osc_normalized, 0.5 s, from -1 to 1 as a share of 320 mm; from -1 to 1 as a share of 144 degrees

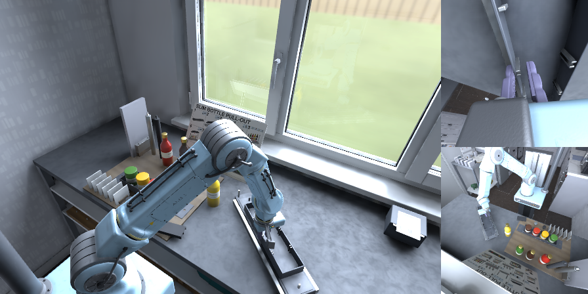R 499 -246 65, 1 0 -100, 78 -63 1, 19. Base. Camera -82 -425 886, 69 43 -58, 53 -84 1

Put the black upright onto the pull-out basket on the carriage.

[0.016, 0.051, 0.167, 0.000, 0.000, 0.007, 0.48, 0.000, 0.000, 0.000]
